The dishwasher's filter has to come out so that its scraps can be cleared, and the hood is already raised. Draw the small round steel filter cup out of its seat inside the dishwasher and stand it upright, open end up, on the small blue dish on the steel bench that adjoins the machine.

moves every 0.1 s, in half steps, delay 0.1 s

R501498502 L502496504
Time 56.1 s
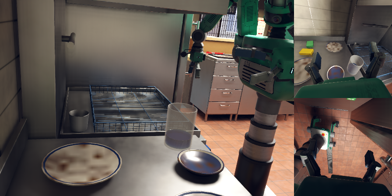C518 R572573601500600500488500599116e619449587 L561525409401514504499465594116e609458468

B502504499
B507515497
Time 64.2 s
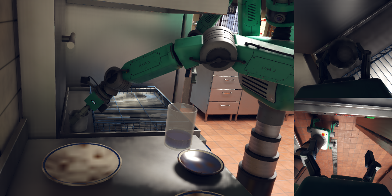C518 R562573569500600500492500600116e608449554 L444594467434574511517500599063e553518434

L506440498
L509426492
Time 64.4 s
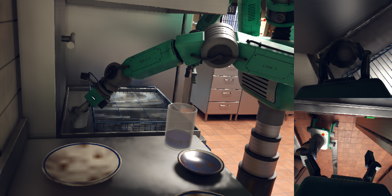C518 R562573569500600500492500600116e608449554 L444589467434574511517500599063e553515434

L523420473
L539428449
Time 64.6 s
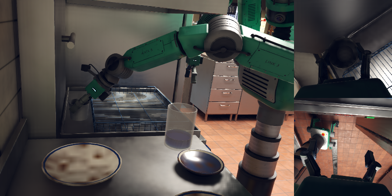C518 R562573569500600500492500600116e608449554 L445581466434574511517500599063e554510432

L551450426500502500500
L559474414500504500500
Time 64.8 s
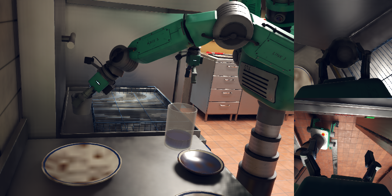C518 R562573570500600500492500600116e608449554 L449574459434574511517500599063e558501427

L564488410499506498500
L565490412501506497500
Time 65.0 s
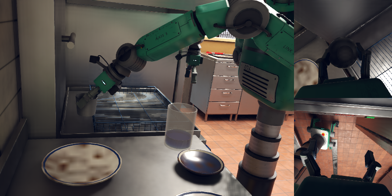C518 R562573569500600500492500600116e608449554 L456572450434574512519500598063e562493420

L565490412502508499500
L565492412500508500500
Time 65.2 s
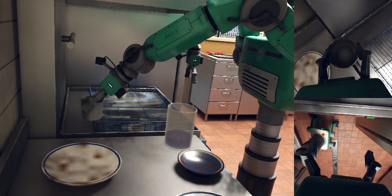C518 R562573569500600500492500600116e608449554 L463571440435574514521500598063e567488412

L568494415499508498500
L572494419499508498500
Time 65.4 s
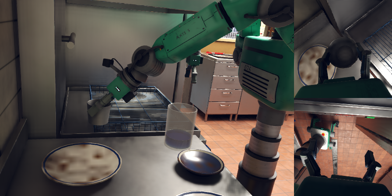C518 R562573569500600500492500600116e608449554 L469570431435574516524500597063e572484403

L580496427499508498500
L586498436500508500500
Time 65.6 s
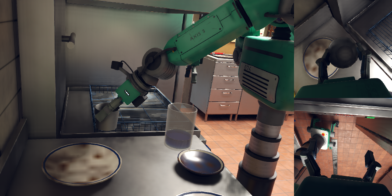C518 R562573569500600500492500600116e608449554 L477570422435574518527500596063e578482394

L592500446500508500500
L599504458499508498500
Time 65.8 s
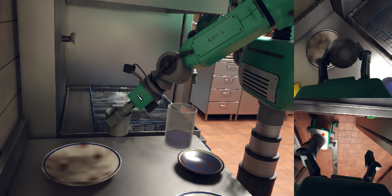C518 R562573569500600500492500600116e608449554 L486570415436574520530500595063e585480386

L604506469499508498500
L604508480499508498500
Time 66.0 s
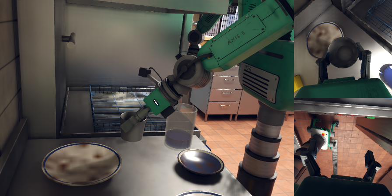C518 R562573569500600500492500600116e608449554 L497571410437574522533500595063e593477381

L602510489499506498500
L596510496499504498500e516440569
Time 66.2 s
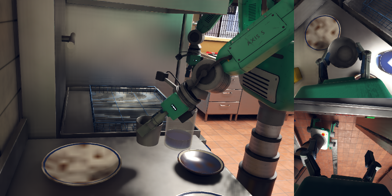C518 R562573569500600500492500600116e608449554 L508572408437574524535500594063e600473380

L579508501499504498500e502450577
L560506503e498472553
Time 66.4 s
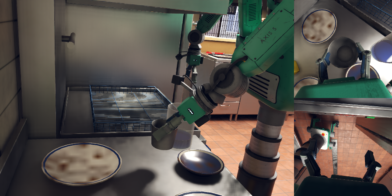C518 R562573569500600500492500600116e608449554 L518573407438574525537500593063e602465388

L533504501e497490523
Le496498506
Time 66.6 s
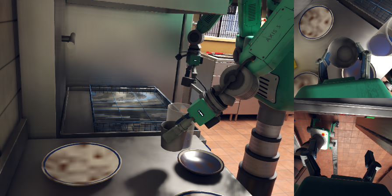C518 R562573569500600500492500600116e608449554 L523573408438574525537500593063e603462394

L503500501
L503498501
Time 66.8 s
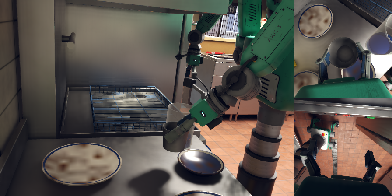C518 R562573569500600500491500600116e608449554 L524574407438575525537499593063e603461395

L505496502
L519498503e496494517
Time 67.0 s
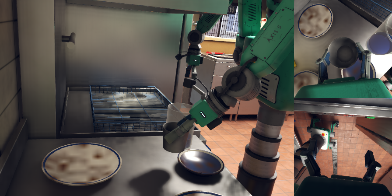C518 R562573569500600500491500600116e608449554 L524574407438575525537499593063e602461395

L534500503e492488538
L547502504499500503500e491484550
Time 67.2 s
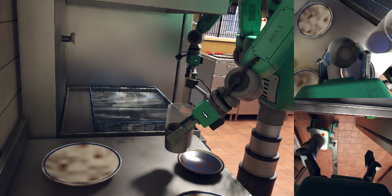C518 R562573569500600500492500600116e608449554 L526574407438575525537499593063e602460397

L554504505e489488550
L558510504e478494555
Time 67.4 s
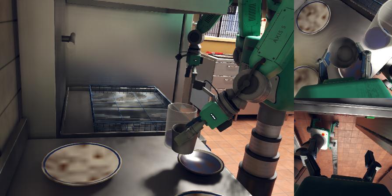C518 R562573569500600500492500600116e608449554 L532575407437574525537500593063e602459402

L557518502e466502558
L546526502e453514548
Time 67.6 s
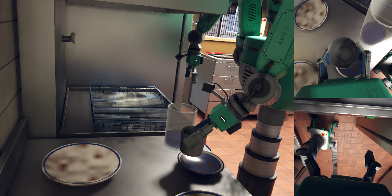C518 R562573569500600500492500600116e608449554 L538577407437574525537500593063e600457409

L532530504e447526538
L518532501e444532532
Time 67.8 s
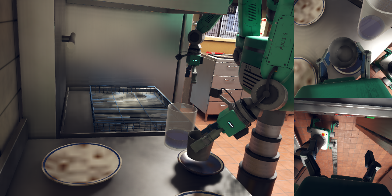C518 R562573569500600500492500600116e608449554 L542580408437574525537500593063e595459414

L507528501e445534530
L503520503e456528525
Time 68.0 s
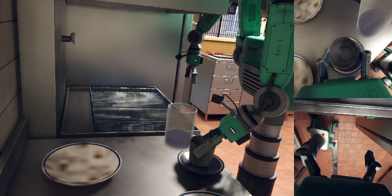C518 R562573569500600500492500600116e608449554 L544584407438574525537500593063e589462418

L501514502e469522520
Le485514511
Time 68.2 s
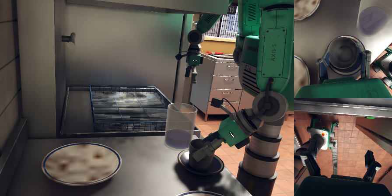C518 R562573569500600500491500600116e608449554 L544586408438574525537500593063e584465421

L503502501
L503502501500502500500
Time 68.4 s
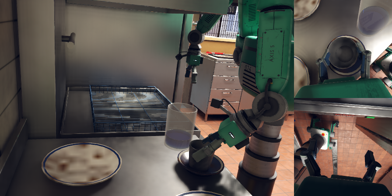C518 R562573569500600500492500600116e608449554 L544586408437574525537500593063e583466422

hold
hold
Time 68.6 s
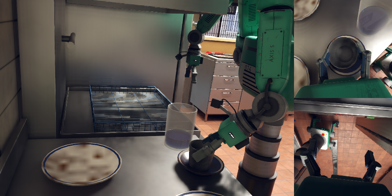C518 R562573569500600500492500600116e608449554 L544586408438574525538500593063e583466422

L503502501500500500528
hold
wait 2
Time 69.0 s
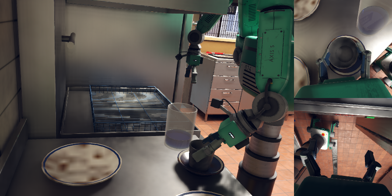C518 R562573569500600500492500600116e608449554 L544586408438574525538500593063e583466422

hold
hold
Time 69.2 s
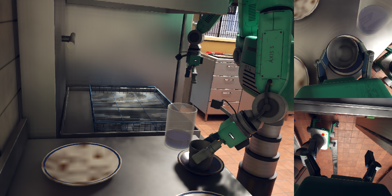C518 R562573569500600500492500600116e608449554 L544587408438574525538500593088e583467422

L503494501
L503480501
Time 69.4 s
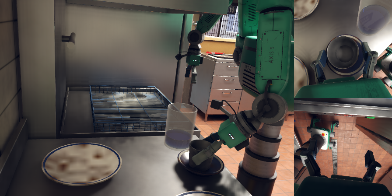C518 R562573569500600500492500600116e608449554 L544587408438574525538500593091e583467422

L506460500
L512442497499500498500
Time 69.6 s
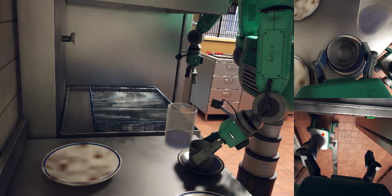C518 R562573569500600500492500600116e608449554 L544586407438574525538500593092e584465422

L516430497498500496500
L520422496497500493500
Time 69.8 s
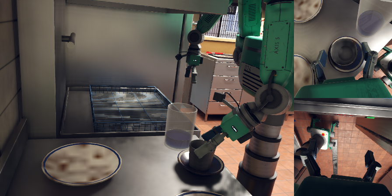C518 R562573569500600500492500600116e608449554 L545580407438574525538500593092e590461424

L524422494496500491500
L525432492497498493500
